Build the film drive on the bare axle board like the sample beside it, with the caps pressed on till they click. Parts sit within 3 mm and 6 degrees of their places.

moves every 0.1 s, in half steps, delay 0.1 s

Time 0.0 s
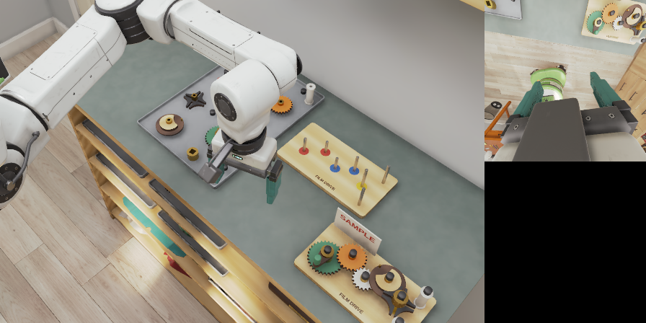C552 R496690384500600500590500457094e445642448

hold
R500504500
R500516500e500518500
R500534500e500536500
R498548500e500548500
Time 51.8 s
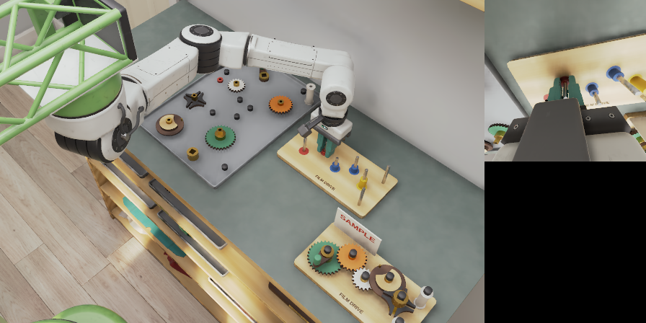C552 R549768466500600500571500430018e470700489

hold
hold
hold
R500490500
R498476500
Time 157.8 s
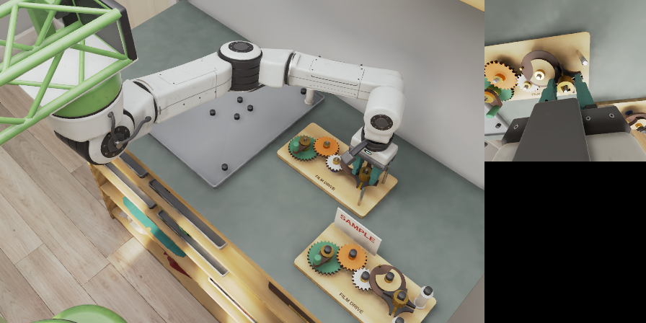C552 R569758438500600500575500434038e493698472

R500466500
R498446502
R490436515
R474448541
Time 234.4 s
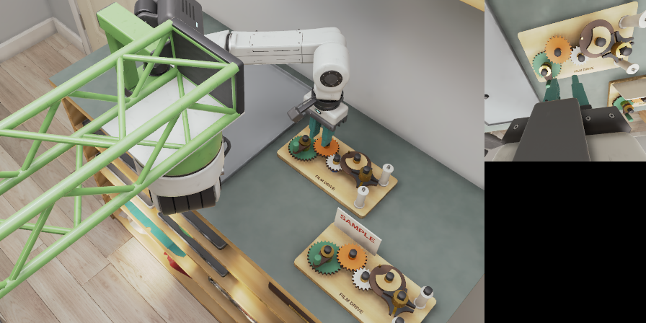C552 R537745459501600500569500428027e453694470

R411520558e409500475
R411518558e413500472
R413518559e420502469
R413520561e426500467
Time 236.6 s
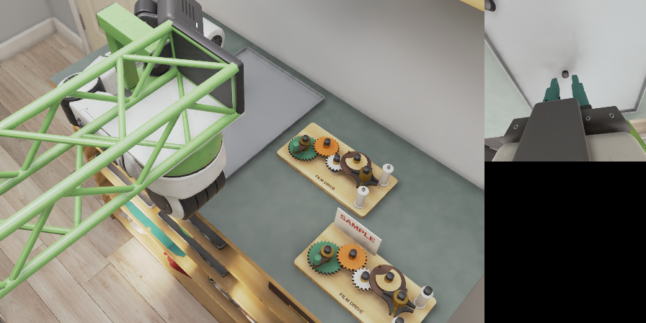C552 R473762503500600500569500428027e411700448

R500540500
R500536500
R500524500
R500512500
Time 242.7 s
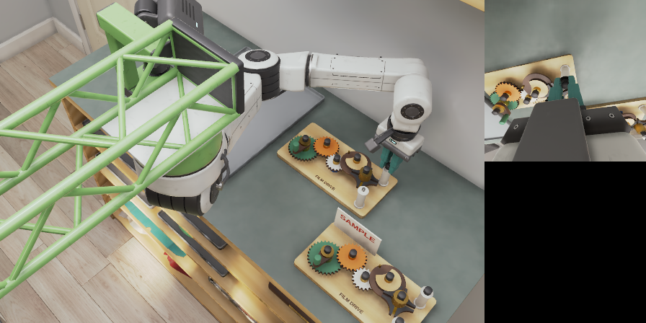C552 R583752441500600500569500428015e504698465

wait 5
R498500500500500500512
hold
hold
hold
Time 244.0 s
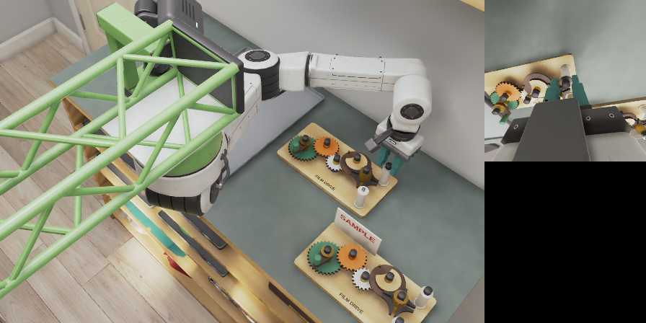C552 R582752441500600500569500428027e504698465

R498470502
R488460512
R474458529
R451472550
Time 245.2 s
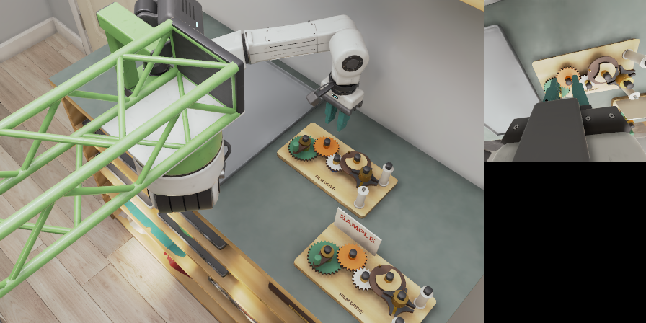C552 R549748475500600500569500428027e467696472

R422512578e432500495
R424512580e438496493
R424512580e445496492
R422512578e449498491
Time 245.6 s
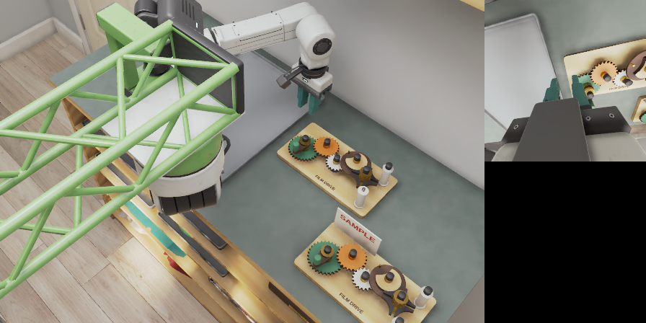C552 R533750492500600500569500428027e454696470

R422512578e453500489
R424512578e461498491
R424512578e467498491
R422512578e471498492
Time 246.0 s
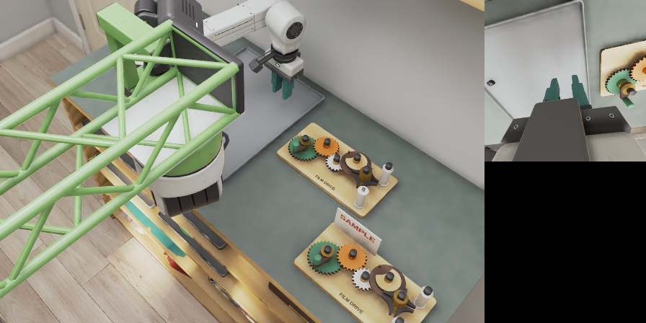C552 R517753508500600500569500427027e445696468

R422512578e478496495
R424512578e484494496
R424512578e494496499
R424512578e502494502
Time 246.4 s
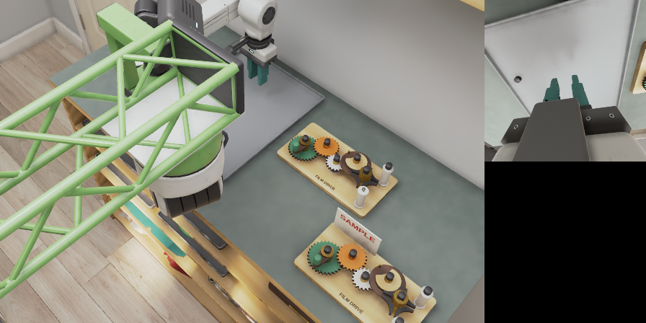C552 R499756527500600500569500428027e442695467

R424512578e509494505
R427512577e517492506
R434512570
R453514550
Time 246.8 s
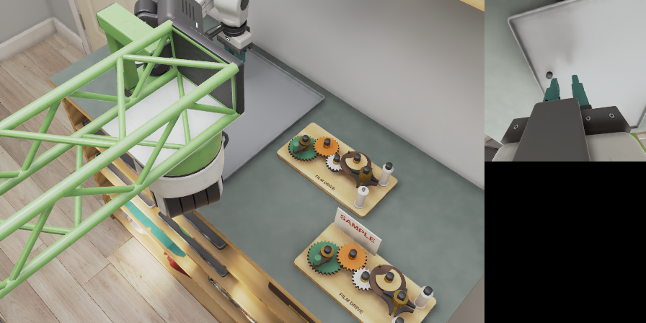C552 R485759540500600500569500428027e445694469

R474516529
R490512513
hold
R500500500500500500500
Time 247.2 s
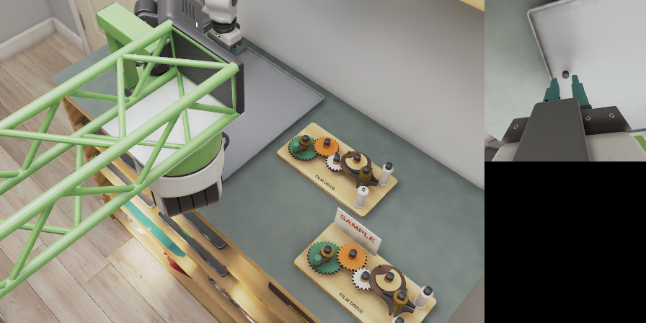C552 R482761544500600500569500427027e448694469

hold
hold
R502506498
R500516498
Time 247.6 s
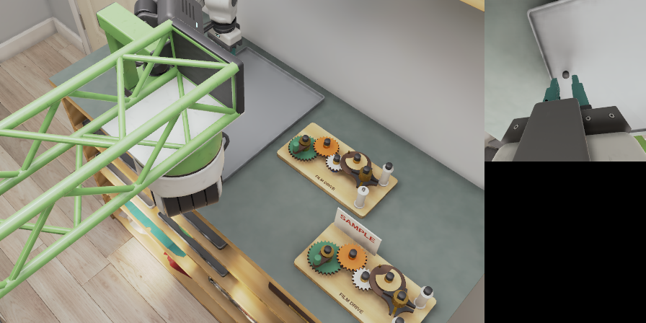C552 R482762544500600500569500427027e448694469

R500532498
R500540498
R500536498
R500524500
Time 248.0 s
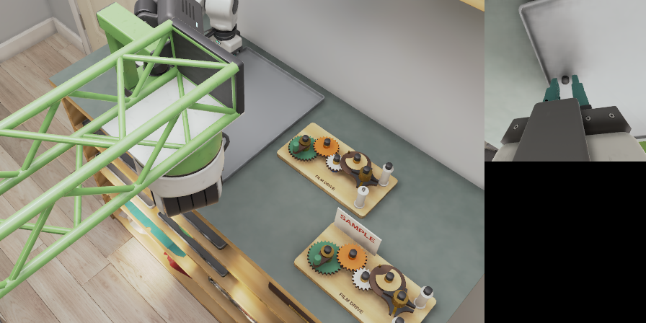C552 R482769544500600500569500428027e450698469

R500512500
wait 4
R500498500500500500473
hold
hold
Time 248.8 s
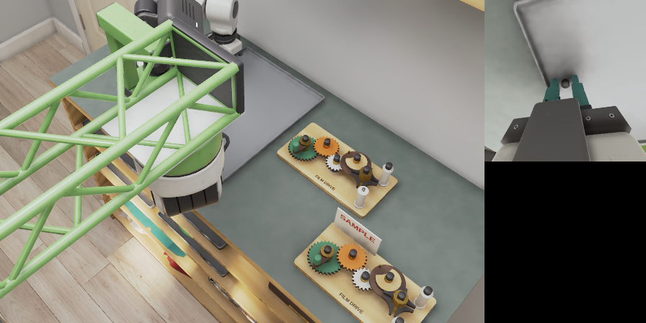C552 R482770544500600500569500427027e450699469

hold
hold
hold
R502492498
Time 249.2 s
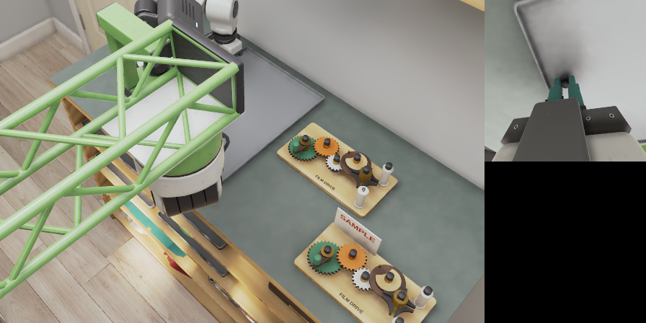C552 R482770544500600500569500427015e450699469

R503480496
R510464483
R526450461e457482492
R541448439e451486489
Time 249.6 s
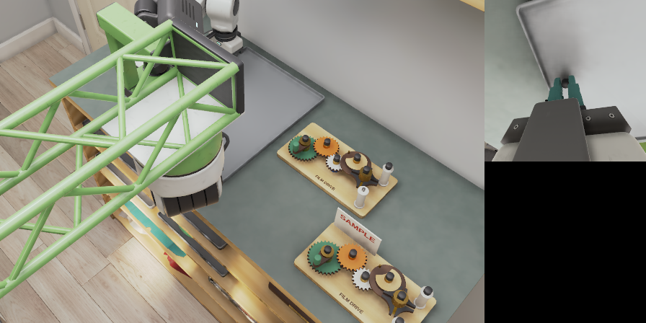C552 R484765542500600500569500428015e445696468

R553460423e457494488
R561476414e465500487
R563482408e473504488
R563486408e483506492
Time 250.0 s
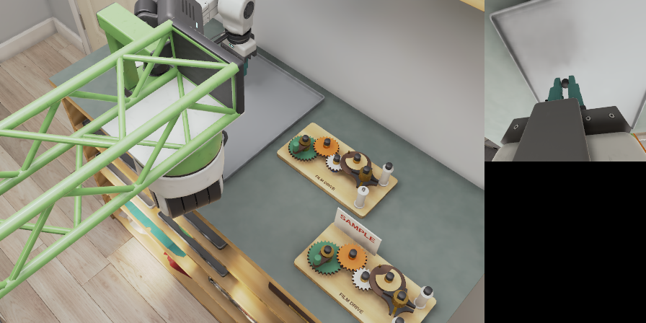C552 R495758526500600501569501427015e437696465

R563488408e493508495
R563488410e502510498
R563488410e508508501
R563488410e516506504
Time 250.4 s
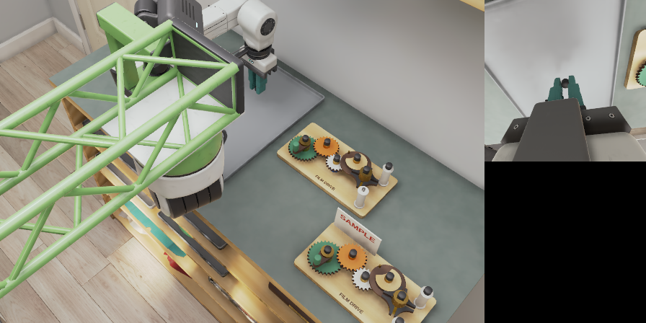C552 R509755505500600500569500428015e437697465

R563486410e521504507
R563486410e525508508
R563488410e535506511
R563488410
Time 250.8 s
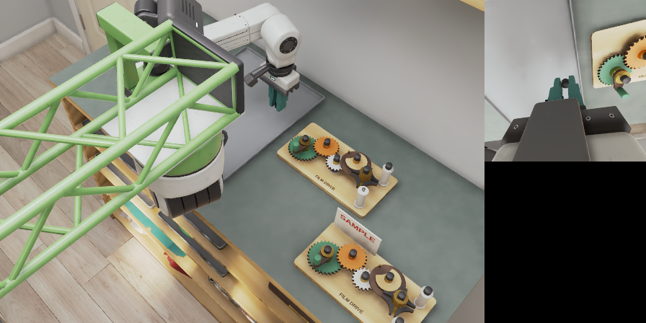C552 R521752488500600500569500428015e442698467

R561486410
R563486412
R563488412e561502513
R563488410e569500512
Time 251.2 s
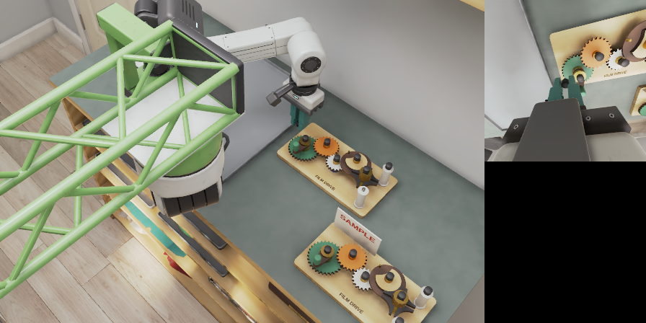C552 R534750470500600500569500428015e454700469

R561486410e571500510
R561486410e578502507
R561486412e584496504
R563488412e588470506
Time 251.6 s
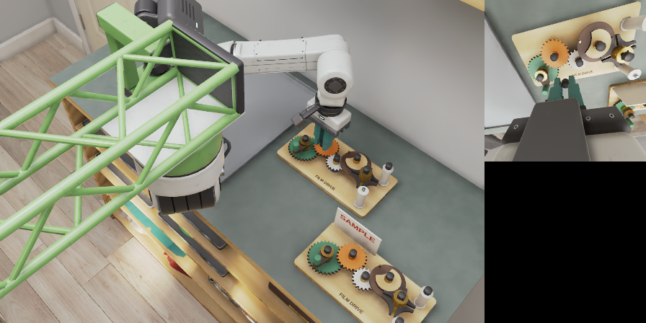C552 R549747448500600500569500428015e470699471

R563488412e591468503
R561490414e594484493
R558494417
R546502434
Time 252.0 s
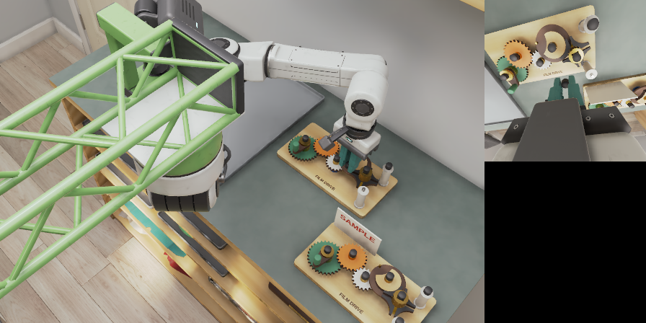C552 R560745433500600500569500428015e490695470

R528514457
R513516480
hold
hold
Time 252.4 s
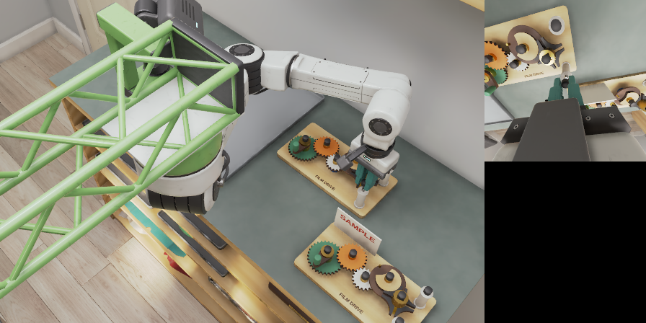C552 R565747425500600500569500428015e496697468

hold
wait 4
R500502500
R500506500
R500510498
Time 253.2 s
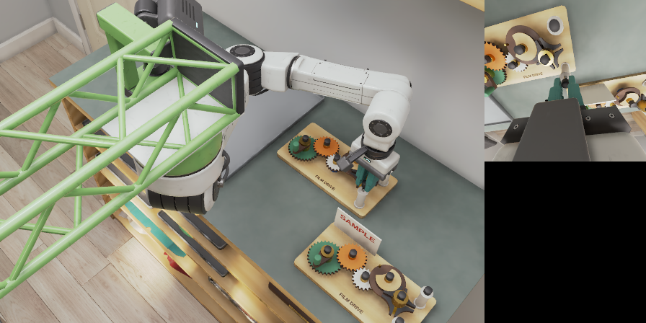C552 R565748425500600500569500427015e495698468

R500512500
R498512500
R498512500
R500512500
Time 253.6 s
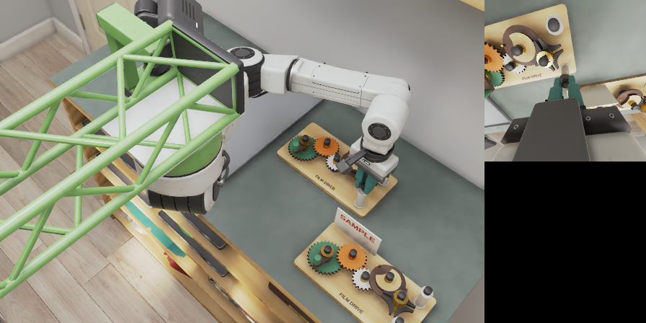C552 R565751425500600500569500427015e495699468

R500510500
R500508500
hold
R500500500
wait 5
R500500500500500500510
R500500500500500500509
hold
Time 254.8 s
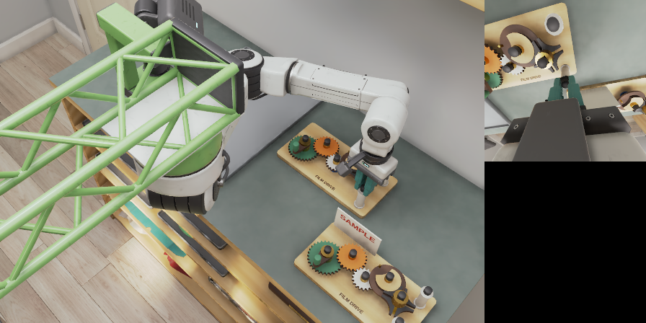C552 R565752425500600500569500427015e495700467

hold
hold
hold
R500496498
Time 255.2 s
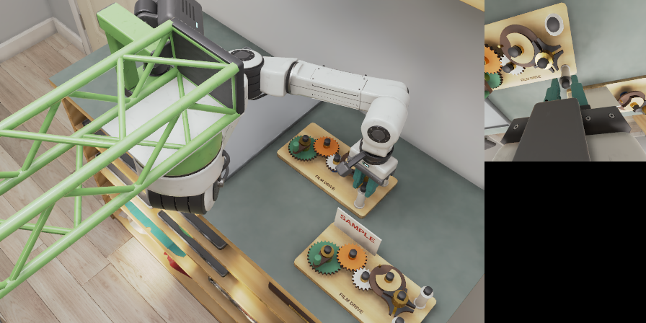C552 R565752425500600500569500427024e495700467

R500484498
R500476500
R500478500
R500486500
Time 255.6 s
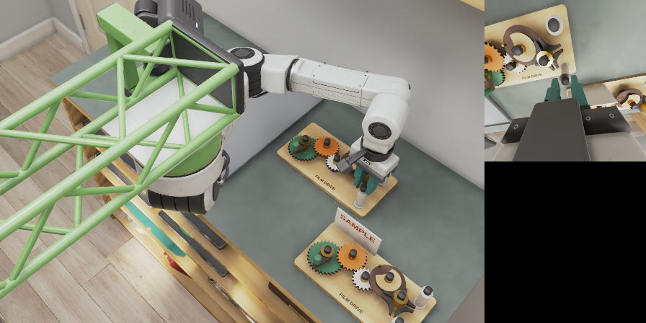C552 R565748425500600500569500428024e495698468

R500492500
R500496500
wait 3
R500500500500500500476
hold
hold
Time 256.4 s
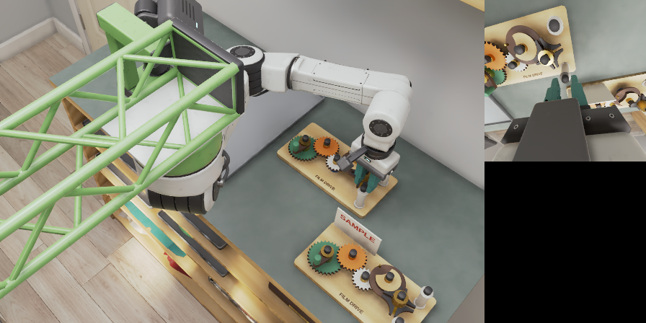C552 R565747425500600500569500427024e495698468

hold
hold
hold
hold
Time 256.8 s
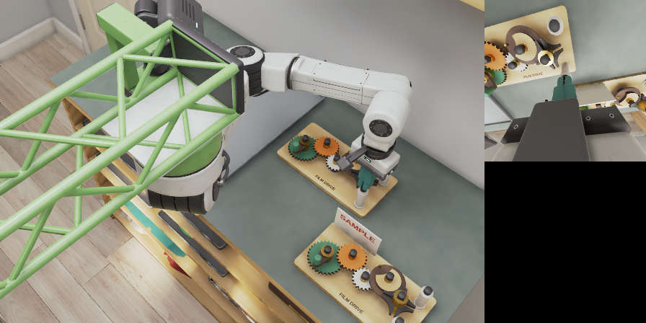C552 R565747425500600500569500427000e495698468

R500504498
R500508498
R500514500
R500516500
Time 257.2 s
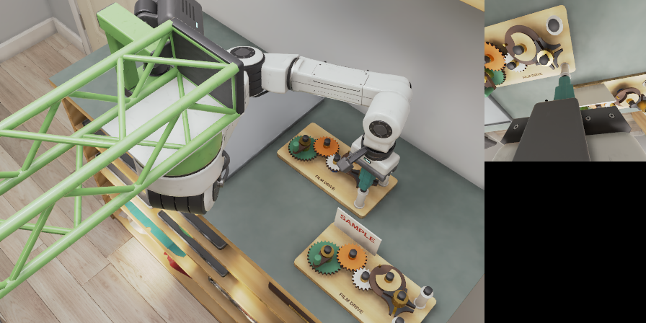C552 R565749425500600500569500427000e495699468

R498516500
R498518500
R498522500
R500524500
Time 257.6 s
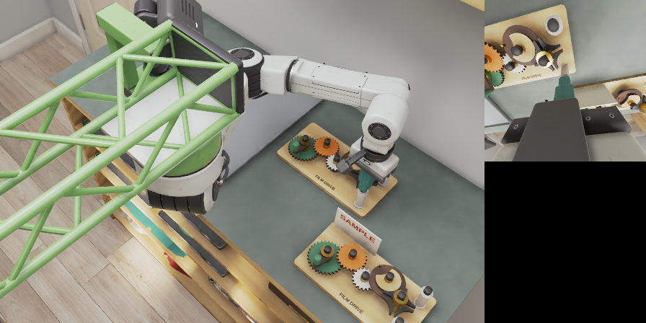C552 R565750425500600500569499427000e495700467

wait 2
R498514500
R498500500
R500482502
R499464504
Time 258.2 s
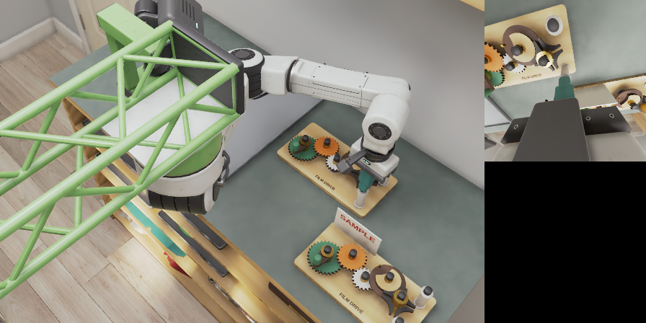C552 R565749425500600500569500427000e495699468

R505466519e499474506
R509484534e493478507
R513504552
R514516559
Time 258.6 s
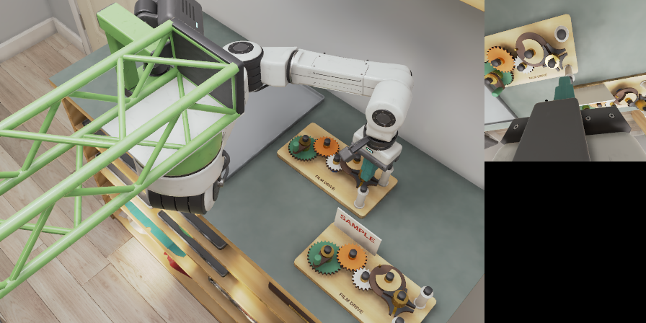C552 R567745431500600500569500427000e494695469

R511520548
R506520527
R503520510
R502518502
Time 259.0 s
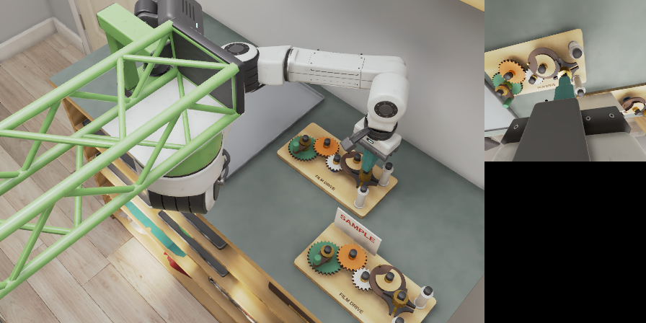C552 R569749438500600499569500427000e492697469

R500516500
R500518500
R500522500
R500524500
R500526500
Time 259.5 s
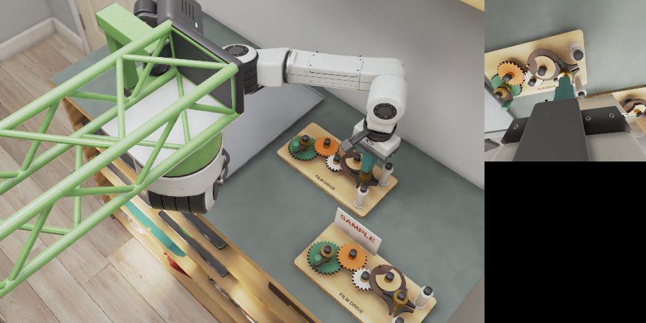C552 R569750438500600500569499427000e492698469

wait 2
R500514500
R500502500
R500484500
R504466501e508474503
R520466503
